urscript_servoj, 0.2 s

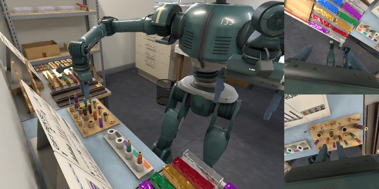R joints 64 76 -73 103 -98 83 -136, 411 -409 931, 0 0 -100, -29 -96 0, 30. L joints 107 54 -91 121 -75 96 -112, 371 200 1101, 0 0 -100, 0 -100 0, 110. Torso joints 439. Base. Camera 837 224 1355, -70 -51 -51, -60 80 2
servoj([1.1088, 1.3271, -1.2715, 1.8012, -1.7084, 1.4485, -2.3777]) # right
rq_move(185) # right
servoj([1.8729, 0.9430, -1.5871, 2.1079, -1.3007, 1.6743, -1.9623]) # left
rq_move(0) # left
set_torso([0.439])
set_base([0.000, 0.000, 0.0000])

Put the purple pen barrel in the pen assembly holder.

servoj([1.0788, 1.4148, -1.2625, 1.7304, -1.6702, 1.4060, -2.5229]) # right
set_base([0.000, 0.000, 0.0002])
